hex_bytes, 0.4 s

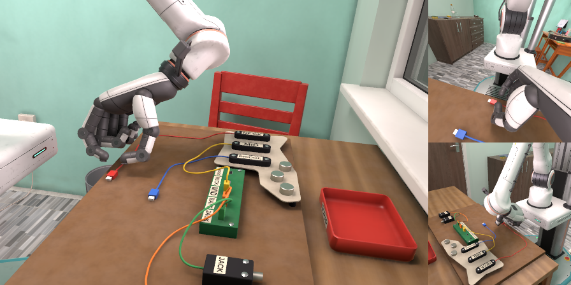R -170 309 588, -9 89 -46, -99 -2 17, 9, tips 24 45 155, 25 89 157, 9 62 105, -14 57 94, -30 56 85. Base. Camera 1106, 2 40 92, 100 -6 0

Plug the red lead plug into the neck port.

7EC80A822800800800EE9800800800800800800800800800800800800800800800800800800
